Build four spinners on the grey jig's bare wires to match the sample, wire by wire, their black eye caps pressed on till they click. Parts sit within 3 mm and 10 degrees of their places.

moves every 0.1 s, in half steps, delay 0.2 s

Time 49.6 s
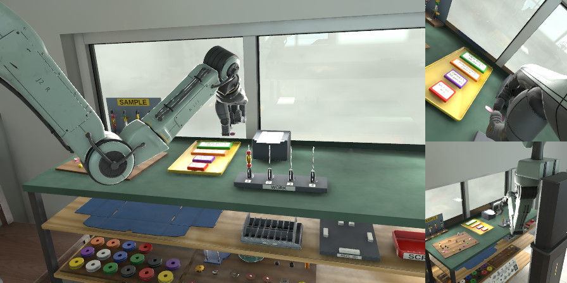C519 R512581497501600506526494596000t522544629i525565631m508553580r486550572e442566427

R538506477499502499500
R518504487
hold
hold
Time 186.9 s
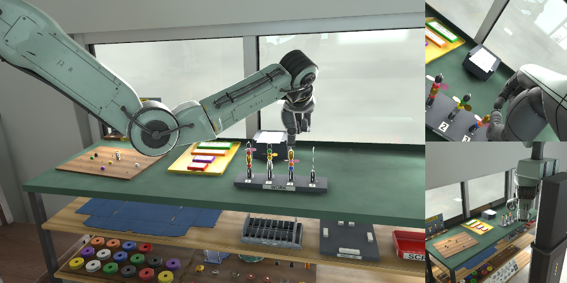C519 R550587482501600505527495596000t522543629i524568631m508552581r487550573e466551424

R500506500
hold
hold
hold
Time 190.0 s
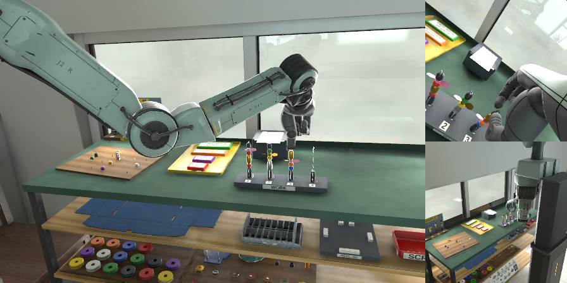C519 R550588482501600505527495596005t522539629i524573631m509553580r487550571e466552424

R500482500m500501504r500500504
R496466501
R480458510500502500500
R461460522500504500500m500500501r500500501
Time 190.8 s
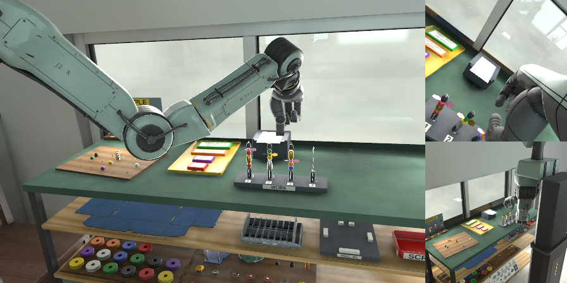C519 R539578489502600505531494595006t522539629i524575631m508553589r487548580e457557427

R411506553501510501500
R409510552500508500500
R409514552499508501500
R411516553501510501500
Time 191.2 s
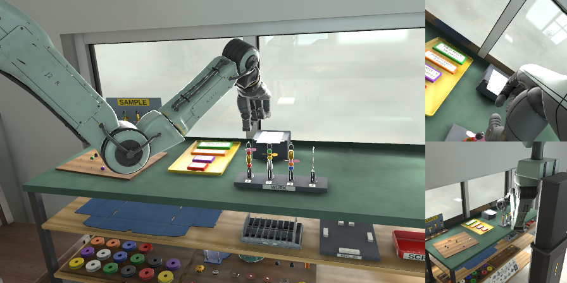C519 R518579501502600505539494592006t522539629i524575631m508553589r487548580e443565430

R411516553501510501500
R409518552500510500500
R409518552500510500500
R409518552500508500500
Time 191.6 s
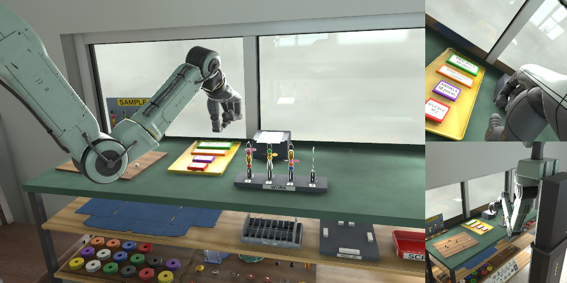C519 R496583514503600505547494588006t522539629i524575631m508553589r487548580e429570431

R412518552500508500500
R411518553501510501500
R409518552501510501500
R411518553500510500500
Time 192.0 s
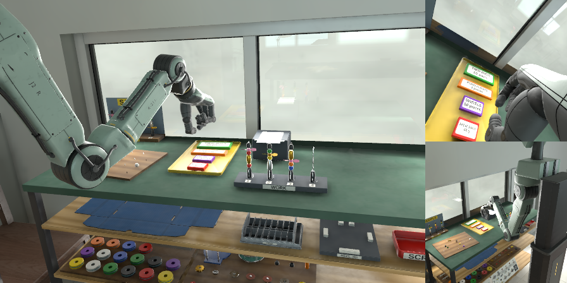C519 R478586524503600504553495585006t522539629i524575631m508553589r487548580e419572432

R411518553500510500500
R409518552500508500500
R409516552501508501500
R412516552501510501500
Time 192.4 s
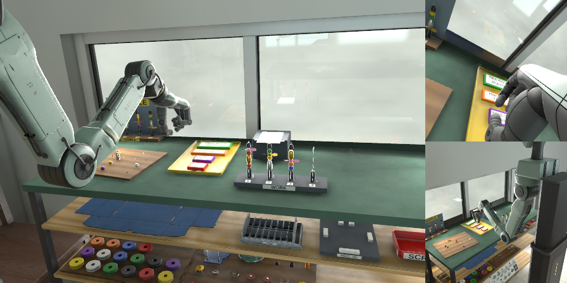C519 R458590536504600504560495580006t522539629i524575631m508553589r487548580e412572435

R412518552500510500500
R409518552500510500500
R409518552501508501500
R412518552501508501500
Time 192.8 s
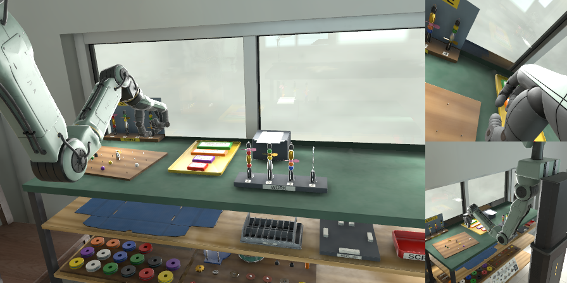C519 R438594548504600504566495575006t522539629i524575631m508553589r487548580e405571442

R412516552500510500500
R411516550500510500500
R415522549500508500500
R424526544500508500500
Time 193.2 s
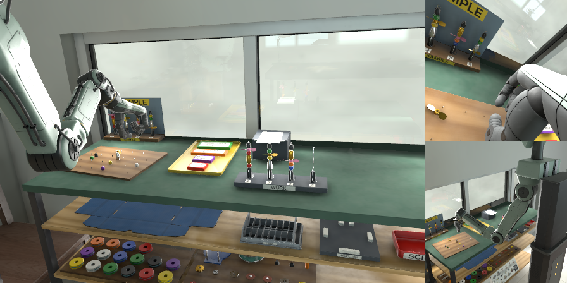C519 R417598560504600504571494570006t522539629i524575631m508553589r487548580e398566452

R449530530501504501500
R477530513
R494518503
hold
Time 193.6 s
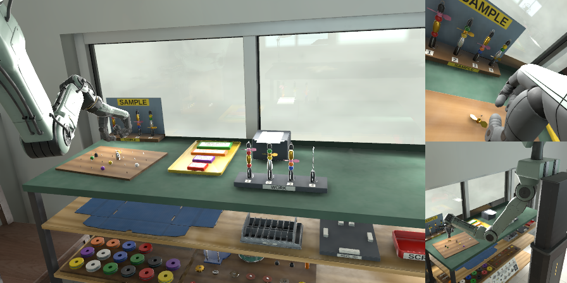C519 R403605568505600503574494567006t522539629i524575631m508553589r487548580e393562458

R500500500
hold
R500504500
R499522501
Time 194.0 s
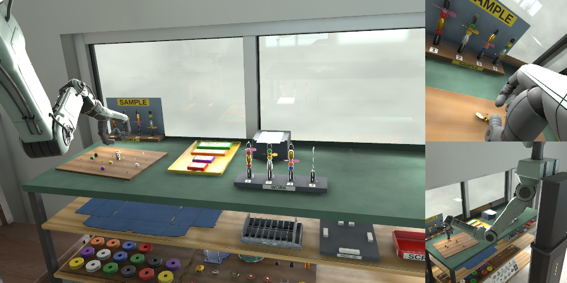C519 R403606568504600504574494567006t522539629i524575631m508553589r487548580e393562458

R499542501
R499540501
R500526500
R500514500
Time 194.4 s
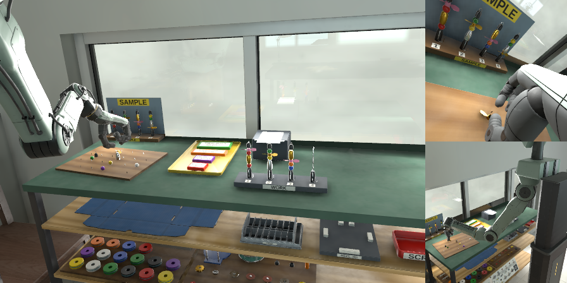C519 R403613568504600503574495567006t522539629i524575631m508553589r487548580e393563457

R500508500
hold
hold
Rt500501500i500499501
